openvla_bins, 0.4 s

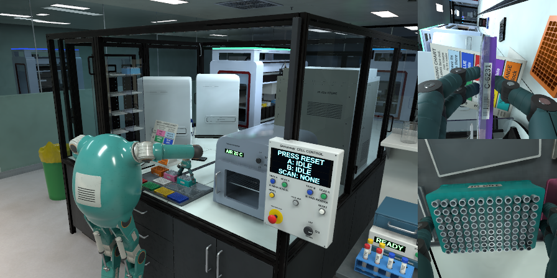R -169 297 2306, -1 96 28, -76 -19 63, 126, tips 0 -75 145, 12 74 146, -12 74 146. L -451 131 2434, 58 -7 81, -5 99 13, 12, tips 0 14 145, 12 -15 146, -12 -15 146. Base. Camera 938, 1 -96 -26

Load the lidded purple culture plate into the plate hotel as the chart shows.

128 128 128 128 128 128 255 128 128 128 128 128 128 128 128 128 123 82 129 129 71 113 0 128 128 128 128 128 128 128 128 128 128 128 128
